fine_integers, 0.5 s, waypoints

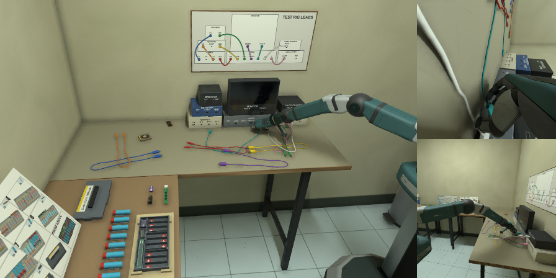R 530 -682 828, -13 -72 -68, 99 -16 -2, 11, tips 17 29 106, 18 66 108, 7 43 74. Base. Camera 1000 761 1633, -10 -85 -51, -99 11 2
52962,-68222,82801,18892,16253,-8449,1053,1706,2881,10595,1780,6563,10802,670,4305,7356,0,0,0

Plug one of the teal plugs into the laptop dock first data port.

53347,-68374,82564,18904,16226,-8451,305,1807,3382,10694,1817,5856,10815,671,4322,7318,4,0,-4
